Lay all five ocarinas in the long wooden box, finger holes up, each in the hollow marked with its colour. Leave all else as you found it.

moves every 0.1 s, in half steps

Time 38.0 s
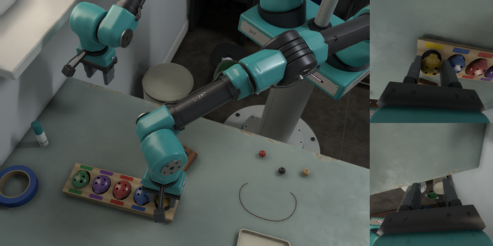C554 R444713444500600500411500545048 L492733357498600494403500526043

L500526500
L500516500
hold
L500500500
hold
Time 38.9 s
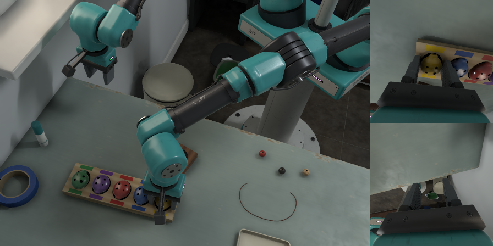C554 R444713444500600500411500545048 L491736357498600494403500526048

L500458500
L503436501
L507424506504500499540
L517422515506500498540
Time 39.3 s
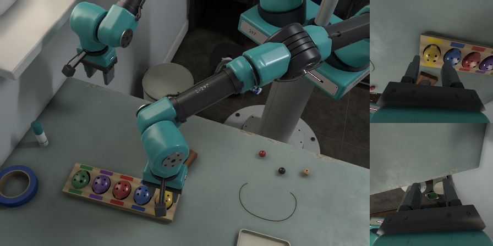C554 R444713444500600500411500545048 L492723358498600495403500526052

L526432522504500499540
L540452532504500499533
L552478540506500498500
L546492536
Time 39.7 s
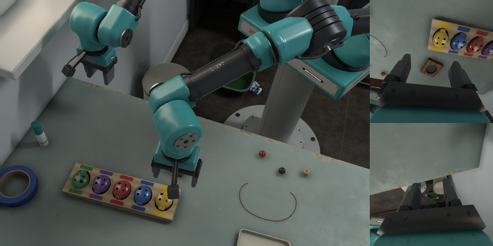C554 R444713444500600500411500545048 L501713365499600498403500526088

L534496528504500499500
L519500516
hold
hold
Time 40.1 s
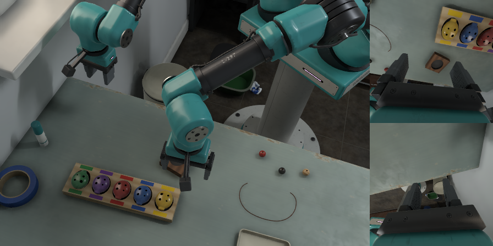C554 R444713444500600500411500545048 L505712369500600499403500526094

hold
hold
hold
hold
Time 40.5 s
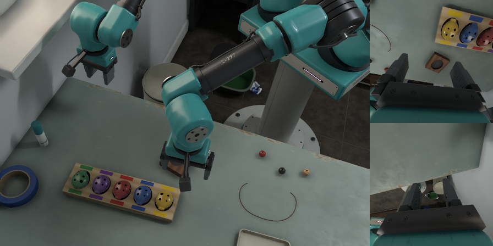C554 R444713444500600500411500545048 L505712369500600499403500526094

hold
hold
hold
hold
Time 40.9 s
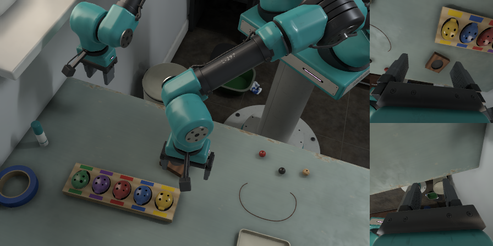C554 R444713444500600500411500545048 L505712369500600499403500526094

done
